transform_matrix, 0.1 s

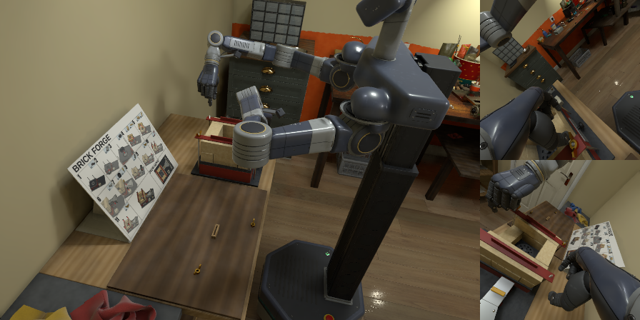R 592 -187 242, -6 0 -100, 0 100 0, 29, tips 15 17 124, 15 77 126, 6 44 74, -10 41 66, -21 39 60. L 352 -53 193, -4 -5 -100, 25 97 -6, 27, tips 12 -18 124, 15 -77 125, 6 -43 74, -10 -40 66, -21 -39 59. Base. Camera 279 982 832, 12 -80 -59, -98 -20 8
right matrix: -0.998 0.001 -0.058 0.592 0.001 1.000 0.002 -0.187 0.058 0.002 -0.998 0.242; gripper: 0.029; thumb: 0.015 0.017 0.124; index: 0.015 0.077 0.126; middle: 0.006 0.044 0.074; ring: -0.010 0.041 0.066; little: -0.021 0.039 0.060
left matrix: -0.966 0.255 -0.044 0.352 0.257 0.965 -0.048 -0.053 0.030 -0.058 -0.998 0.193; gripper: 0.027; thumb: 0.012 -0.018 0.124; index: 0.015 -0.077 0.125; middle: 0.006 -0.043 0.074; ring: -0.010 -0.040 0.066; little: -0.021 -0.039 0.059
base: 0.000 0.000 0.000

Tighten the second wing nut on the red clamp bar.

right matrix: -0.998 0.001 -0.057 0.591 0.001 1.000 0.002 -0.187 0.057 0.002 -0.998 0.243; gripper: 0.028; thumb: 0.014 0.017 0.124; middle: 0.007 0.044 0.074; little: -0.021 0.039 0.059
left matrix: -0.966 0.254 -0.046 0.344 0.256 0.965 -0.048 -0.050 0.032 -0.058 -0.998 0.193; gripper: 0.023; thumb: 0.016 -0.022 0.124; index: 0.015 -0.078 0.125; little: -0.021 -0.039 0.060
